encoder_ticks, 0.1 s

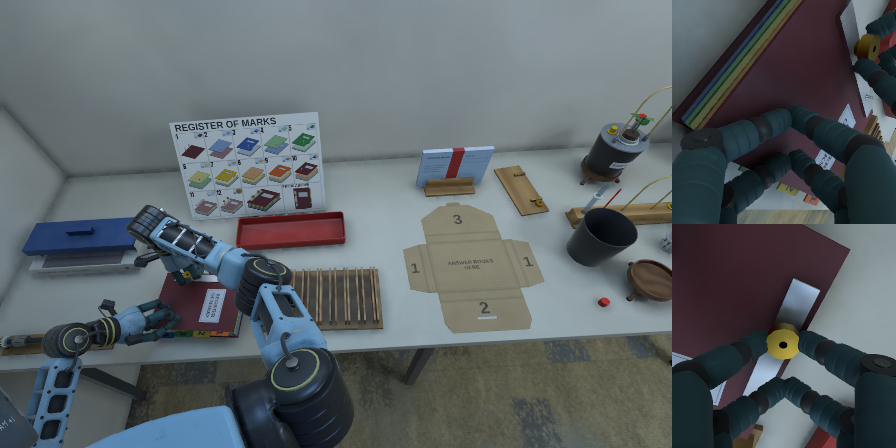R joints 57 7 -52 55 42 -97 43, 567 -104 71, -1 -8 -100, 99 -14 0, 15, tips 18 -16 130, 19 15 130, -19 5 126, -19 -5 126. L joints 17 11 -28 94 -132 71 -46, 484 -12 55, 20 -66 -72, 20 -70 69, 0, tips 19 9 131, 19 -2 126, -19 -2 127, -19 10 131. Torso joints 738. Base. Camera -30 -237 909, 52 -26 -81, -48 -87 -3
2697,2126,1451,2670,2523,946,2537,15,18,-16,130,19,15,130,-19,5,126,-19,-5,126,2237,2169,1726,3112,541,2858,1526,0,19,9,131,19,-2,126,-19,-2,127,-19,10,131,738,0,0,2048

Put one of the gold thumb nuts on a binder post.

2666,2096,1530,2666,2470,906,2956,1,18,7,120,19,-20,106,-19,-17,111,-19,17,111,2238,2165,1725,3096,544,2852,1518,0,19,6,130,19,-7,129,-19,-5,129,-19,4,129,738,0,0,2048
